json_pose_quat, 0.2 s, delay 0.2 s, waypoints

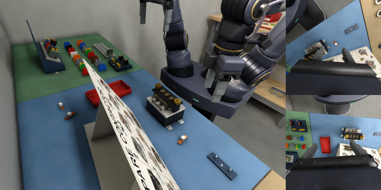R 363 -103 315, 0 0 -100, 0 100 0, 110. L 417 201 206, 0 0 -100, 68 73 0, 60. Camera 834 342 479, -55 -56 -61, -74 67 5
{"right": {"position": [0.363, -0.103, 0.315], "rotation": [0.001, 0.000, -1.000, 0.000], "gripper": 0.110}, "left": {"position": [0.417, 0.201, 0.206], "rotation": [0.002, -0.368, -0.930, 0.000], "gripper": 0.060}}

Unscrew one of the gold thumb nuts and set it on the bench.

{"left": {"position": [0.421, 0.171, 0.190], "rotation": [0.000, -0.714, -0.700, -0.001], "gripper": 0.038}}
